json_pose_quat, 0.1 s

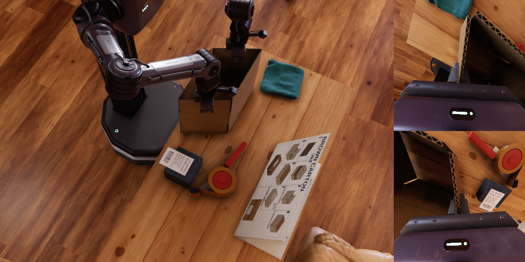R 462 -164 225, 0 0 -100, 50 -87 0, 3. L 451 87 225, 0 0 -100, 50 -87 0, 3. Base. Camera 804 -821 1624, -21 36 -91, 86 51 0
{"right": {"position": [0.462, -0.164, 0.225], "rotation": [0.001, -0.966, -0.257, 0.001], "gripper": 0.003}, "left": {"position": [0.451, 0.087, 0.225], "rotation": [0.001, 0.966, 0.259, 0.001], "gripper": 0.003}, "base": [0.000, 0.000, 0.000]}

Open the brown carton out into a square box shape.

{"right": {"position": [0.462, -0.165, 0.225], "rotation": [0.002, -0.979, -0.202, 0.002], "gripper": 0.004}, "left": {"position": [0.452, 0.087, 0.225], "rotation": [0.001, 0.979, 0.204, 0.001], "gripper": 0.004}}
